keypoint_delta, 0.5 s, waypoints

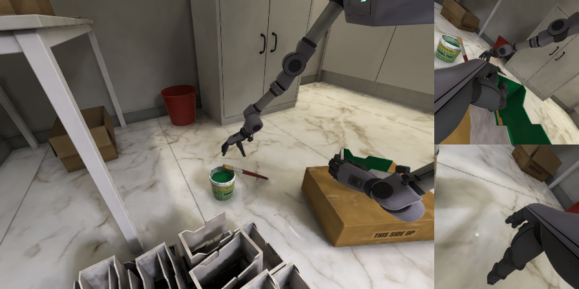R 58 668 908, 0 100 0, -97 0 22, 96, tips 15 -12 123, 26 105 124, 5 106 125, -16 106 122, -40 102 103. L 457 473 565, 45 24 86, 88 2 -47, 4, tips 22 -68 104, 24 -87 125, 5 -87 125, -15 -91 122, -38 -96 106. Base. Camera 741, -3 55 84, 100 6 0

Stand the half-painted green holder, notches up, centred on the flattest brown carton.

R505501502501500499501500499 L499500501496500501504500497t504484479i499510500m500505499r500500500l500500499 B437479573
